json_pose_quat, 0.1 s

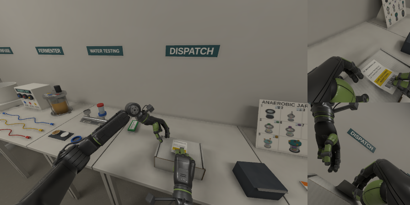R 467 2 911, 91 3 -41, 41 0 91, 0, tips 15 41 123, 23 53 125, 7 52 124, -10 43 56, -22 42 51. L 530 85 929, -34 -48 -81, -88 47 9, 33, tips 15 -23 125, 23 -71 125, 6 -71 125, -10 -40 66, -21 -39 59. Base. Camera 111 25 1342, 87 24 -44, 27 -96 0
{"right": {"position": [0.467, 0.002, 0.911], "rotation": [0.375, 0.586, 0.601, 0.394], "gripper": 0.000, "thumb": [0.015, 0.041, 0.123], "index": [0.023, 0.053, 0.125], "middle": [0.007, 0.052, 0.124], "ring": [-0.010, 0.043, 0.056], "little": [-0.022, 0.042, 0.051]}, "left": {"position": [0.530, 0.085, 0.929], "rotation": [0.284, 0.501, -0.808, 0.119], "gripper": 0.033, "thumb": [0.015, -0.023, 0.125], "index": [0.023, -0.071, 0.125], "middle": [0.006, -0.071, 0.125], "ring": [-0.010, -0.040, 0.066], "little": [-0.021, -0.039, 0.059]}, "base": [0.000, 0.000, 0.000]}

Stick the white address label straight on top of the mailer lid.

{"right": {"position": [0.467, 0.000, 0.911], "thumb": [0.015, 0.051, 0.120], "index": [0.022, 0.048, 0.123], "middle": [0.006, 0.047, 0.122], "ring": [-0.010, 0.044, 0.056]}, "left": {"rotation": [0.284, 0.502, -0.809, 0.119], "gripper": 0.034, "thumb": [0.015, -0.022, 0.125], "index": [0.023, -0.072, 0.126], "little": [-0.021, -0.039, 0.060]}}
